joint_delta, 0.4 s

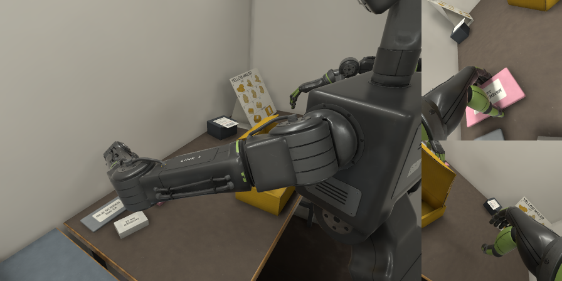R joints 54 94 -55 123 91 -39 0, 425 -326 1014, 18 10 -98, 85 48 20, 55, tips 15 12 124, 21 81 125, 3 82 126, -13 82 121, -27 84 109. L joints 65 45 -76 55 114 -64 -76, 558 300 816, -1 1 -100, -30 95 2, 82, tips 15 2 126, 21 -95 126, 4 -95 125, -12 -95 122, -28 -93 108. Torso joints 424. Base. Camera -170 541 1396, 73 -50 -46, -58 -82 -4

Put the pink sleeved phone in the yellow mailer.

R500501500501501501500501t500499500i500500500m500500500r500500500l500500500 L551532476557507485549485t500485501i499509501m500506500r500504501l500500500 B500500500
